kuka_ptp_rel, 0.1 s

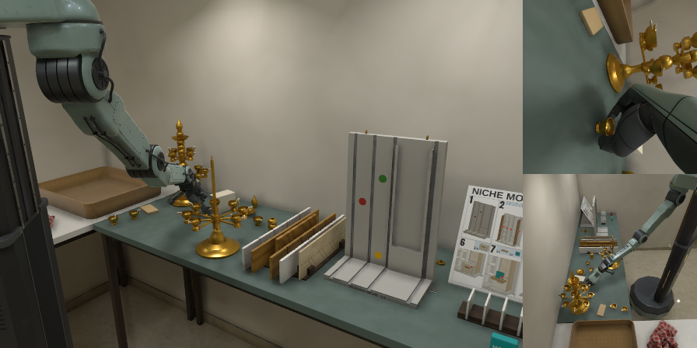R joints -73 43 29 -12 -24 -34, 338 740 832, 55 14 -82, -25 97 0, 20, tips 20 29 149, 20 83 150, 8 52 86, -13 48 77. Torso joints 728. Base. Camera 326 -950 1484, 15 95 -29, 99 -16 -3

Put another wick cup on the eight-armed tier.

PTP_REL {A1 0.00, A2 0.04, A3 -0.08, A4 -0.01, A5 0.04, A6 0.01}
GRIP(4.1)
SET_middle({middle_x 0.0, middle_y 0.0, middle_z -1.4})
SET_ring({ring_x 0.0, ring_y 0.0, ring_z -1.2})
